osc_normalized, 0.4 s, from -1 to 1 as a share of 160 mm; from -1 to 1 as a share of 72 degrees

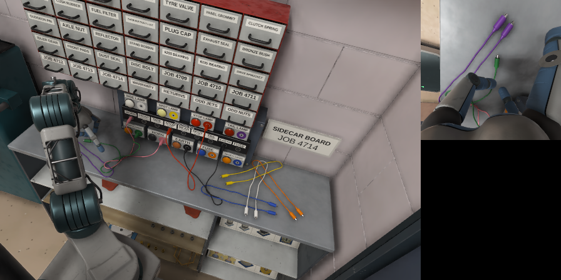R 519 424 777, 17 -2 -99, 89 -42 16, 16, tips 0 3 150, 124 0 137, 0 38 158, -124 0 137. Base. Camera -147 -232 1644, 70 12 -70, 30 -94 14

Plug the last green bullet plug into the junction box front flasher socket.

[0.028, 0.027, -0.051, -0.008, 0.012, 0.086, 0.68, 0.000, -0.139, 0.051, -0.003, 0.000, 0.013, 0.000, -0.082, 0.000, 0.009, 0.000, 0.015, 0.000, 0.000, 0.000]
